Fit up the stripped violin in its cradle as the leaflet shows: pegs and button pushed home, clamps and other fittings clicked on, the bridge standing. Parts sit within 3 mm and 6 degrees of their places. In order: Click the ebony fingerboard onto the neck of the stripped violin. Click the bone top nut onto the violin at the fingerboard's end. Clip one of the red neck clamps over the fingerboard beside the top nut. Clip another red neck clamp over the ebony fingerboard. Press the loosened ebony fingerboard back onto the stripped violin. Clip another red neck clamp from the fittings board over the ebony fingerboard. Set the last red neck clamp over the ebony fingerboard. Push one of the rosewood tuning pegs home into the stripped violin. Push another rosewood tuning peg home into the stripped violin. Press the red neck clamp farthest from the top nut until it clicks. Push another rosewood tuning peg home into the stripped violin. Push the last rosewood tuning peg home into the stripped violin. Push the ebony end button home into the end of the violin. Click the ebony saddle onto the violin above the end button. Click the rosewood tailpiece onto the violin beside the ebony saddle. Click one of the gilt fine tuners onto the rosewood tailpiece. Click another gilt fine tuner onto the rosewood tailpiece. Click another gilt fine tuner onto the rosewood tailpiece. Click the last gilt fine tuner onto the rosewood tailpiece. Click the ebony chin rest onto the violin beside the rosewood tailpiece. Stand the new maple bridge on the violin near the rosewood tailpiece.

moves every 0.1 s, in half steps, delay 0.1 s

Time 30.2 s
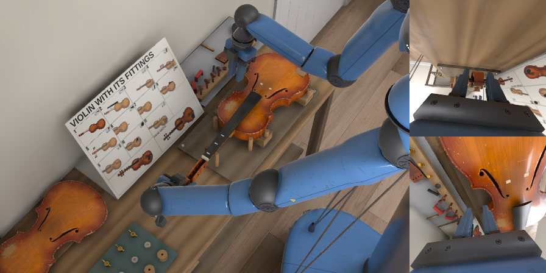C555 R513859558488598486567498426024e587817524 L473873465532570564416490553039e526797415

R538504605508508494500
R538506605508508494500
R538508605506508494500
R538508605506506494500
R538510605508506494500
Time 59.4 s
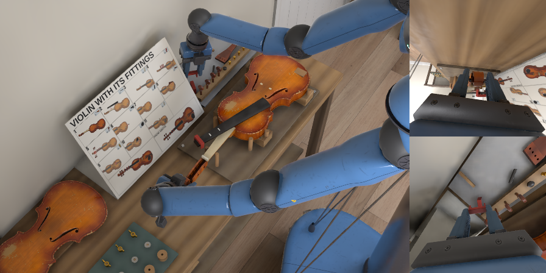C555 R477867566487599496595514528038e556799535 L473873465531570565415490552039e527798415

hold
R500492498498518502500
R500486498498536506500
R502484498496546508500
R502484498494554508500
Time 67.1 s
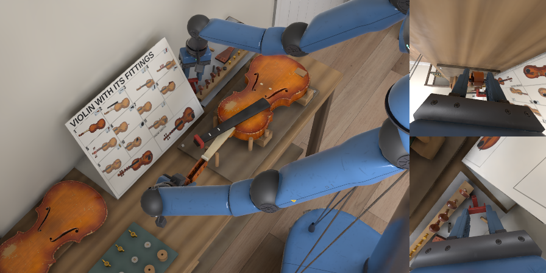C555 R476875566487599496405486472038e554797536 L473873465531570565415489552039e527798415

R502522500
R502516500
R502516500
hold
hold
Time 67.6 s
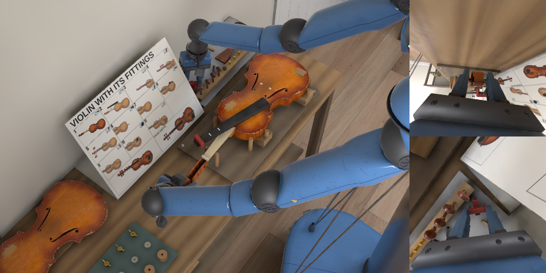C555 R476878566486599496405486472038e552794537 L474872465531570565415489552039e527798415

hold
hold
R502510500
R502496500
R502478500
R500456500
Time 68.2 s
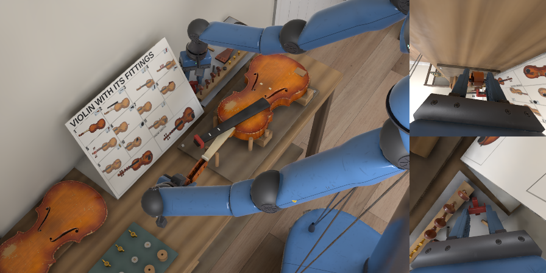C555 R476878566487599496405486472038e553796536 L473873465531570565415489552039e527798415

R502452500
R502458500
R500474500
R500490500
hold
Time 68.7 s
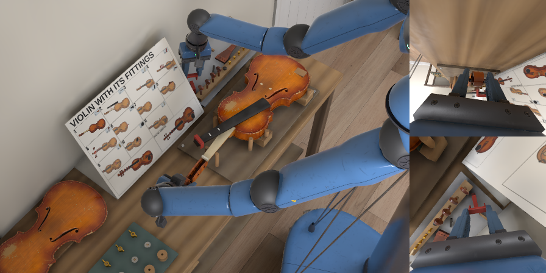C555 R476867566487599496405486472038e556798535 L473873465531570565415489552039e527798415

hold
hold
R502500494
R504504488
R504510488
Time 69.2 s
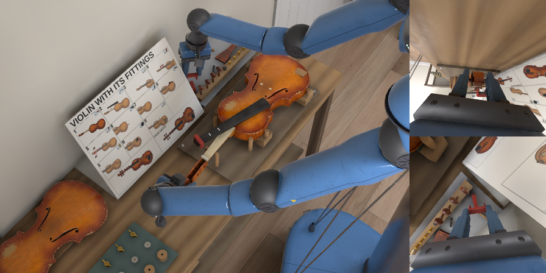C555 R476867566487599496405486472038e556799535 L473873465531570565415489552039e527798415

R502512494
hold
hold
hold
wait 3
R500514498
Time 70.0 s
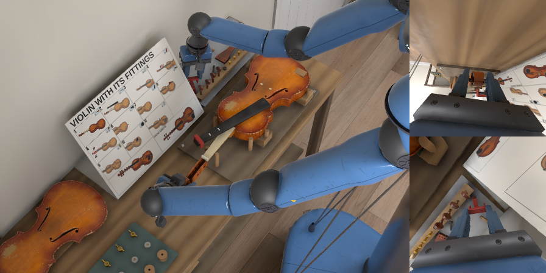C555 R477869564487599496405486472038e557799534 L473873465531570565415489552039e527798415

R500528498
R500536500
R500538500
R500534500
R500522500
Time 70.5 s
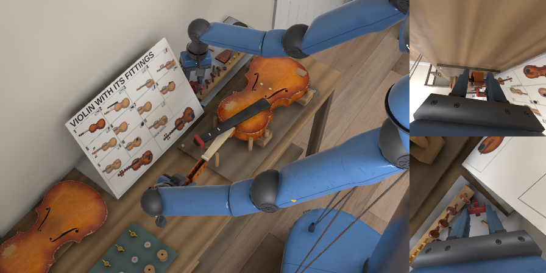C555 R477877564487599496405486472038e555798535 L473873465531570565415489552039e527798415

R502516500
hold
hold
hold
hold
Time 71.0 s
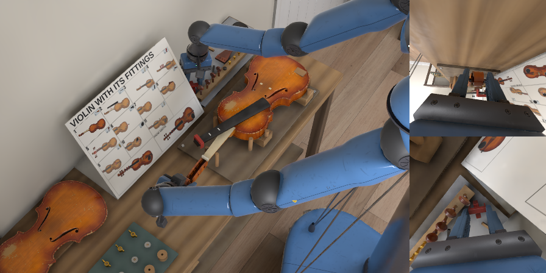C555 R476878564486599496405486472038e554796535 L474872465531570565415489552039e527798415

hold
R502510500
R502498500
R502478500
R500456500
R500450498
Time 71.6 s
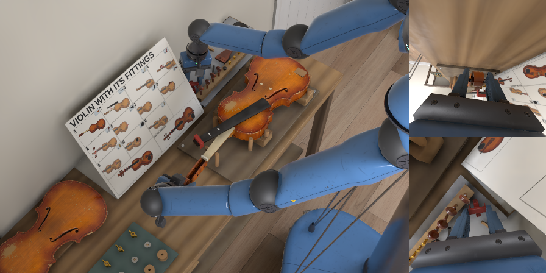C555 R476875564486599496405486472038e555798534 L473873465531570565415489552039e527798415

R502460498
R502474500
hold
hold
R500500500
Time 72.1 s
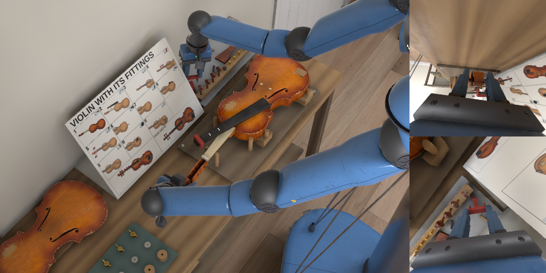C555 R477867564487599496405486472038e557800534 L473873465531570565415489552039e527798415

R500498500
R500498500502498504500
R500500500504498510500
R500502500508500516500
R498502502512500522500
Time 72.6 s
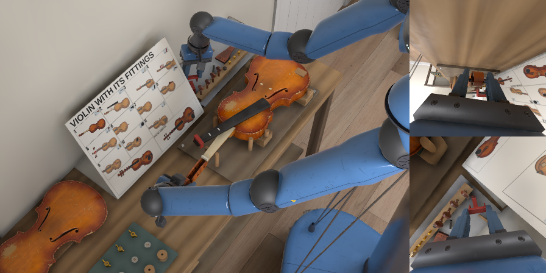C555 R476867564482598498406482471038e559801533 L473873465531570565415489552039e527798415

R500504502510498520500
R500510500506498514500
R500512500
R500508500502500502500
hold
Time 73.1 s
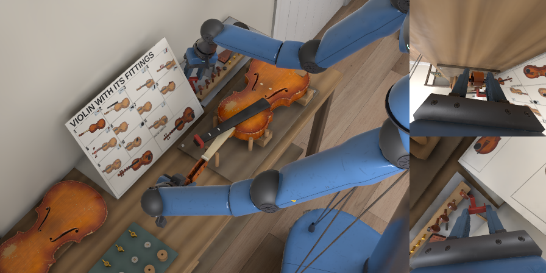C555 R476870564470595505409472469038e567808529 L473873465531570565415489552039e527798415

hold
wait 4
R500512500
R500528500
R500538500
R500538500500502500500
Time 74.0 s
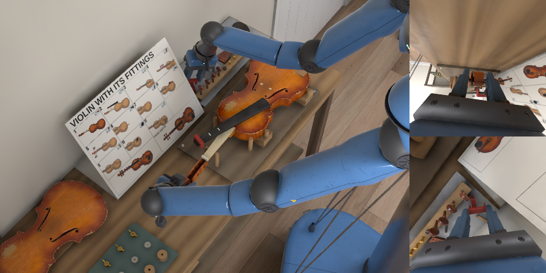C555 R476873564470595505409473469038e567807529 L473873465531570565415489552039e527798415

R500532500
R502524500
R504524500
hold
hold
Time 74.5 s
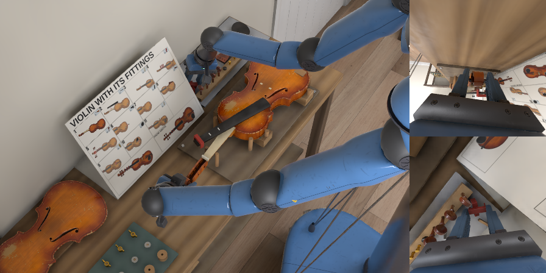C555 R476877564469595505409472469038e565806530 L474872465530570565415489552039e526797415

hold
hold
hold
hold
R504520498
R504508498
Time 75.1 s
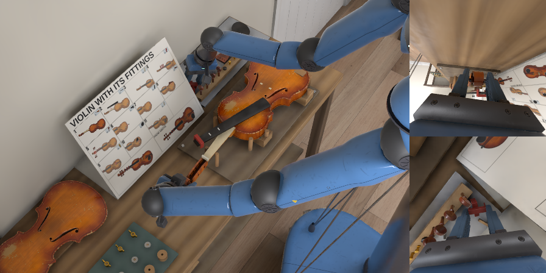C555 R476877565469595505409472470038e565806530 L474872465530570565415489552039e527798415

R502492498
R502470498
R500450500
R502452500
R502462500
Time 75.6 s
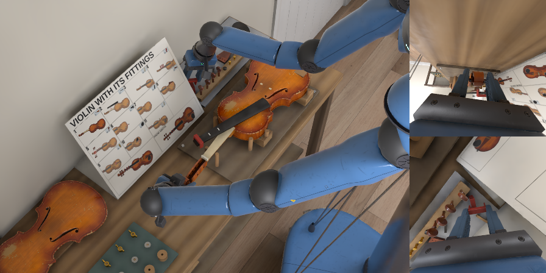C555 R476871564470595505409473470038e567807529 L473873465531570565415489552039e527798415

R500480502
hold
hold
hold
R500502504
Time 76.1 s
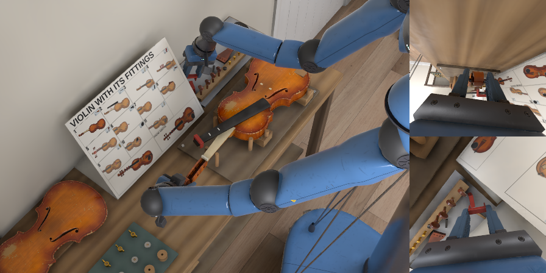C555 R476867565470595505409473470038e567807529 L473873465531570565415489552039e527798415

R498506508
R498512508
R500514506
hold
R500502500
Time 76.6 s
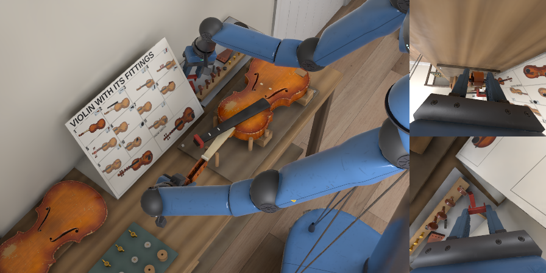C555 R475870566470595505409473470038e566807530 L473873465531570565415489552039e527798415

hold
hold
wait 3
R500512500
R500526500500498500500
R500536500
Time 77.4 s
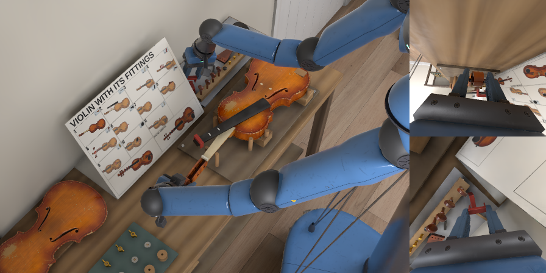C555 R475872566470595505409473469038e566806530 L473873465531570565415489552039e527798415

R500540500
R500532500
R500522500
hold
hold
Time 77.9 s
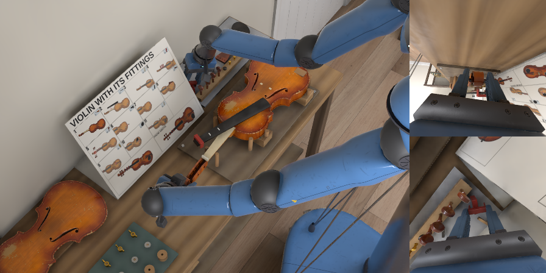C555 R475878566469595505409472469038e564805531 L474872465530570565415489552039e527798415

hold
hold
hold
hold
R502514500
R502500500
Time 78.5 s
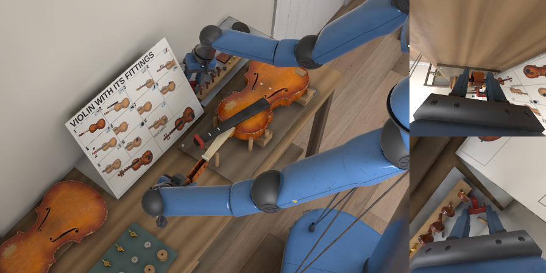C555 R475878566469595505409472469038e564805531 L474872465530570565415489552039e527798415

R502482500
R500458500
R500448500
R502456498
R502472498
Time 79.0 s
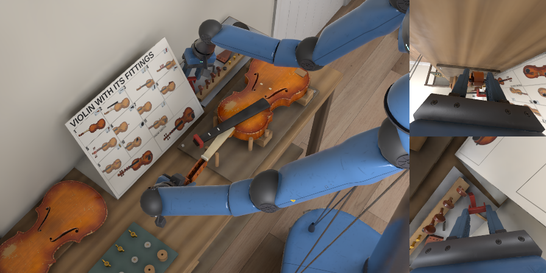C555 R475871566470595505409473469038e565806530 L473873465531570565415489552039e527798415

R500488500
hold
hold
hold
hold
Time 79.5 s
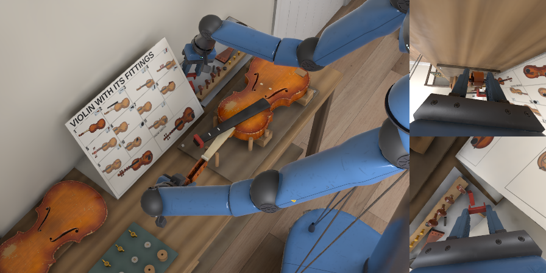C555 R475867566470595505409473469038e566807530 L473873465531570565415489552039e527798415

hold
hold
R500486500
R502474504500500498500
R510472522500500488500
R517476544500500478500
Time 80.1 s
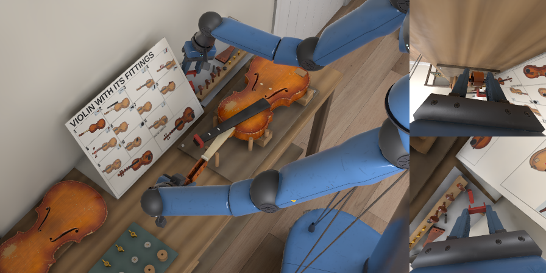C555 R476863567471596505409474469038e566806530 L473873465531570565415489552039e527798415

R521480558499500472500
R523484560499500470500
R521488550499500476500
R515492534500500484500
R508496516500500490500
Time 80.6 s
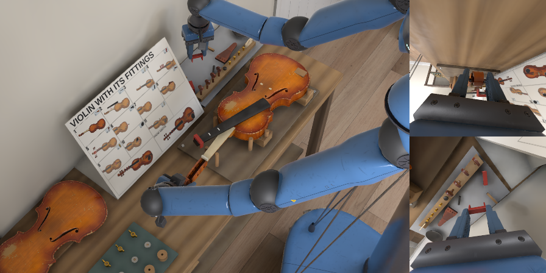C555 R481859581494600504405496469038e555796540 L473873465531570565415489552039e527798415

hold
R500498500502500500500
hold
hold
R500500500
R500504500 L502498500e504508500
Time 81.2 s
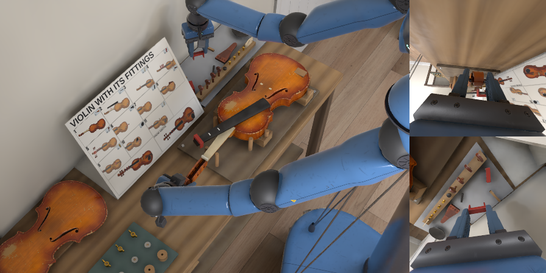C555 R482859582497600505405499469038e553793541 L473873465531570565415489552039e527798415

R500512500e500514500 Le510522500
R500522500e500522500 Le512534498
R500528500e500530500 Le514542498
R500532500e500534500 Le514546498
R500534500e500536500 Le512544498
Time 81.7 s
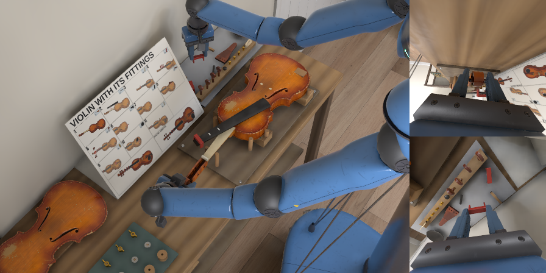C555 R481863582497600505405499469038e553798541 L473873465531570565415489552039e530805414

R502532500e500534500 Le508540500
R502528500e500530500 Le506534500
R500522500e500524500 L502500500e504526500
R500512500e500514500 Le500516500
hold
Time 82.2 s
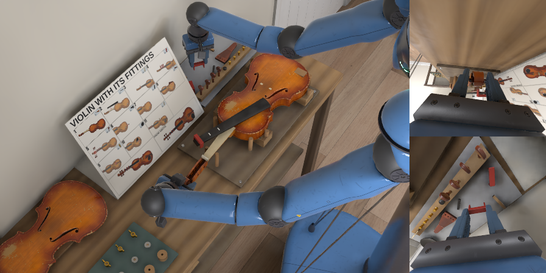C555 R481872582497600505405499469038e553806541 L473873465531570565415489552039e533816414

hold
R502502500
R502512500
R502522500
R500526500
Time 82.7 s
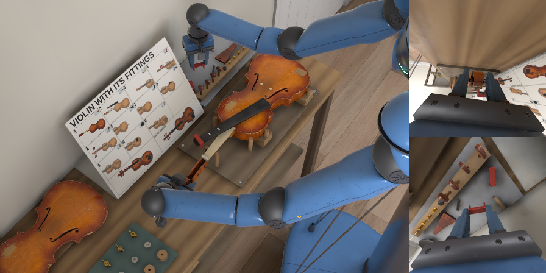C555 R482873582497600505405499469038e553807541 L473873465531570565415489552039e533817414

R500526500
R502522498
R502516498
R500510500
hold
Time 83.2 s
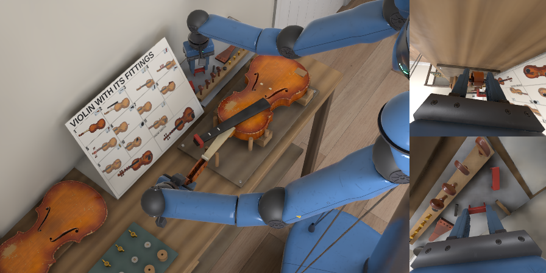C555 R482880582497600505405499469038e552806542 L473873465531570565415489552039e533817414

hold
R502502500498500500510
R502502500498500500507
hold
hold
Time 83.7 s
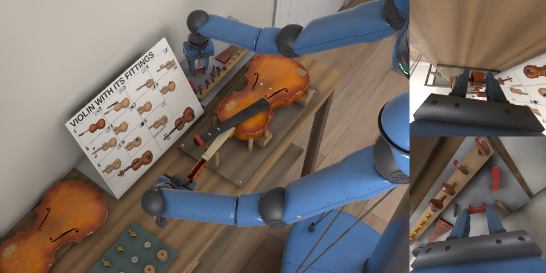C555 R482880582497600504405499469038e552805542 L473873465531570565415489552039e533817414

hold
R500498500
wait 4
R500496500
R500490500e502494498 Le494488502
R500482500e502484498 L502502500e492474502
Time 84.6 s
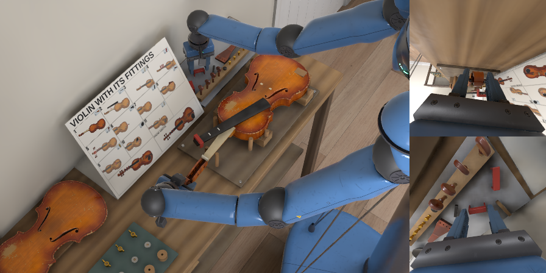C555 R482880582497600504405499469045e552805542 L473873465531570565415489552039e533817414

R500474500e500474500 Le488462502
R502470500e500468500 Le486456502
R502466500e500466500 Le484450504
R500466500e500466500 L502500500e480448504
R500468500e500468500 Le480450504
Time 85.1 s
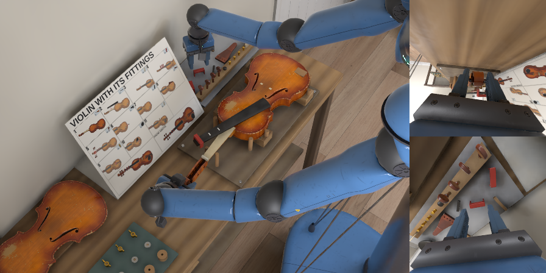C555 R482873582497600504405498469045e552798542 L473873465531570565415489552039e530807414

R500474500e500474500 Le480456504
R500482500e502482500 L500498500e484466502
R500490500e502492498 Le490482502
Re502498498
hold
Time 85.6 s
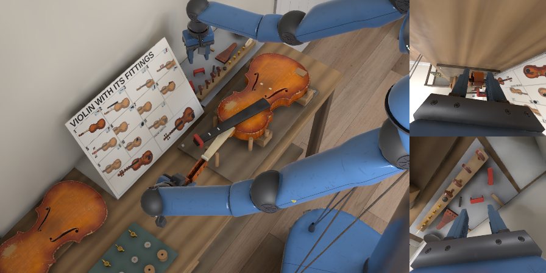C555 R482867582497600504405498469045e552792542 L473873465531570565415489552039e527798415

hold
R504488486500508500495
R505476468500516500500
R511468438500528500500
R514462412500540500500
R518466394500550500500
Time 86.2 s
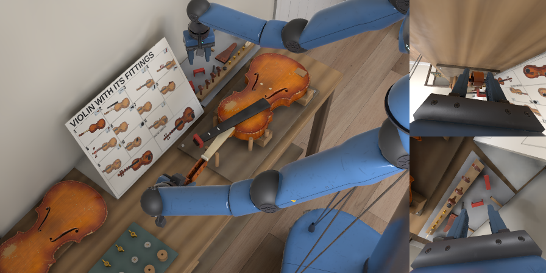C555 R483862575497600505402498481042e556798537 L473873465531570565415489552039e527798415

R520476388498554500500
R520484386498554498500
R520486388498554498500
R520484386498554500500
R520482386498554500500
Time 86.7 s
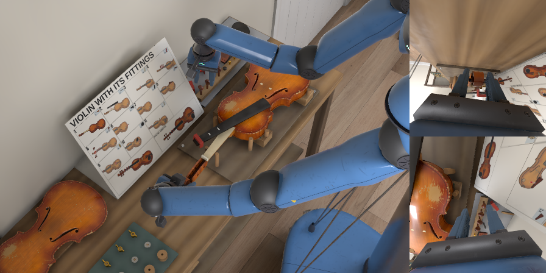C555 R488855545500600505404498529040e564808522 L473873465531570565415489552039e527798415

R518482386498554502500
R518484388496554502500
R520488388496552500500
R518494398498550498500
R510506428498536498500
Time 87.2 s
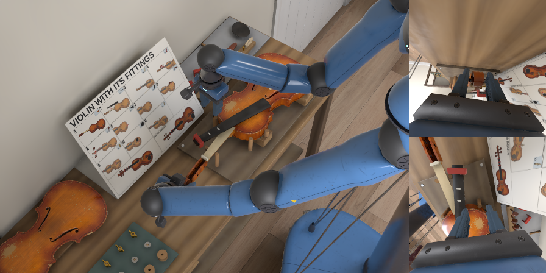C555 R493851514500600503431498572040e570812510 L473873465531570565415489552039e527798415

R505514464498518498500
R502512486
hold
hold
hold
